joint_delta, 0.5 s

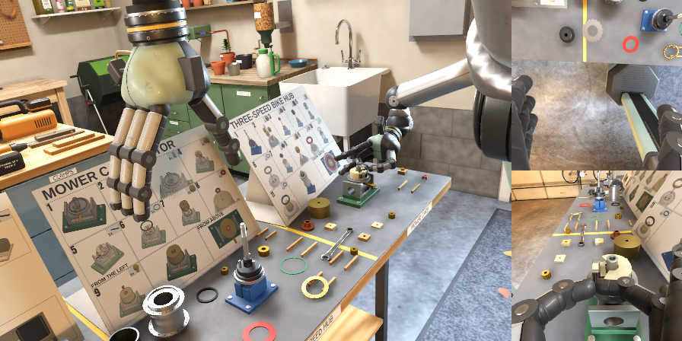R joints 67 51 -92 54 -69 74 85, 529 -280 79, -7 96 -27, 100 8 2, 0, tips 0 -9 129, 23 86 142, 0 5 131, -23 77 145. L joints 2 137 11 120 -71 46 -138, 386 397 361, -1 1 -100, 0 -100 -1, 126, tips 0 76 145, 23 -74 147, 0 -74 147, -23 -74 147. Torso joints 796. Base. Camera 23 641 535, 66 -65 -39, -73 -68 -11

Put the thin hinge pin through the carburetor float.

R501500499499500501500514t500492500i500513490m500509500r500521487 B500500500
